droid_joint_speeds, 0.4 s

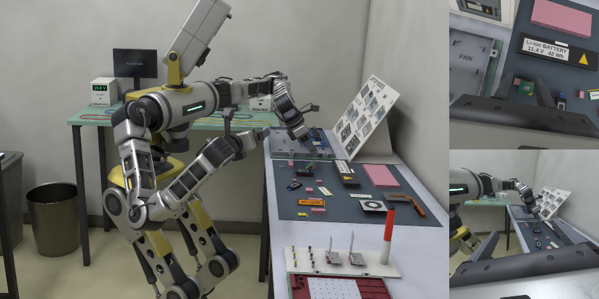R joints 34 24 -6 110 -62 88 -62, 367 -81 1011, -22 97 -8, 90 23 36, 110. L joints 98 78 -100 137 -124 89 92, 393 334 859, 47 30 -83, 53 -85 -1, 44. Torso joints 284. Base. Camera 1055 -1197 1415, -54 78 -32, 82 57 2

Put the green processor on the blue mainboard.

[0.00, 0.00, 0.00, 0.00, 0.00, 0.00, 0.00, 0.00, -0.08, -0.15, -0.02, 0.04, -0.05, 0.06, 0.20, 0.60, -0.002, 0.000, 0.000, 0.000]
